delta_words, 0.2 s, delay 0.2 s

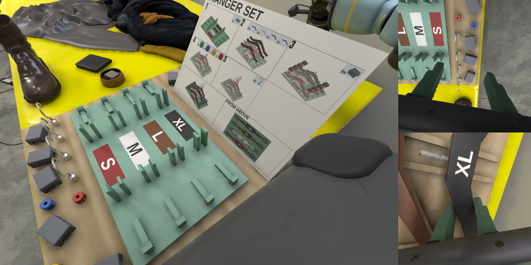R 403 347 674, 17 94 31, 40 -35 85, 29. L -327 121 154, 0 100 8, -92 3 -39, 64. Base. Head -34 52. Camera 412, 0 79 61, 100 0 0

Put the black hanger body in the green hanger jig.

R left 40 up 73 near 27 tipaway 0 close 29 L right 32 up 75 away 33 tipaway 15 cw 35 tipleft 1 close 25
